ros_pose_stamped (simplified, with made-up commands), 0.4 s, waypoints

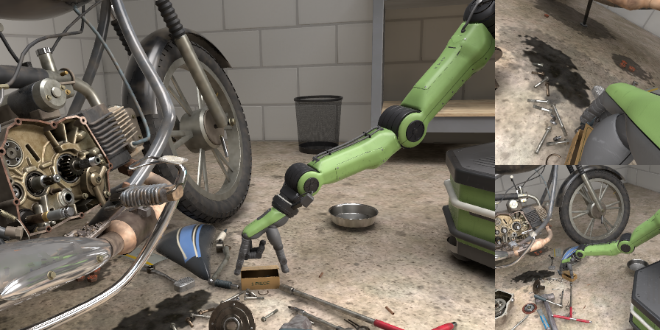R 686 -256 53, 9 16 -98, 89 -46 0, 65, tips 15 -7 125, 15 101 125, 6 44 74, -10 40 66. Camera 1140 579 519, -45 -86 -23, -88 47 -4
pose: {position: {x: 0.6863, y: -0.2563, z: 0.0530}, orientation: {x: -0.850, y: -0.519, z: -0.079, w: 0.048}}
gripper: {position: 0.0645}
thumb: {thumb_x: 0.0154, thumb_y: -0.0072, thumb_z: 0.1245}
index: {index_x: 0.0150, index_y: 0.1009, index_z: 0.1253}
middle: {middle_x: 0.0059, middle_y: 0.0438, middle_z: 0.0745}
ring: {ring_x: -0.0102, ring_y: 0.0403, ring_z: 0.0660}

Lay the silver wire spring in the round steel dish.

pose: {position: {x: 0.6858, y: -0.2577, z: 0.0529}, orientation: {x: -0.850, y: -0.518, z: -0.079, w: 0.046}}
gripper: {position: 0.0443}
thumb: {thumb_x: 0.0155, thumb_y: 0.0073, thumb_z: 0.1249}
index: {index_x: 0.0151, index_y: 0.0853, index_z: 0.1258}
middle: {middle_x: 0.0060, middle_y: 0.0438, middle_z: 0.0738}
ring: {ring_x: -0.0102, ring_y: 0.0401, ring_z: 0.0655}
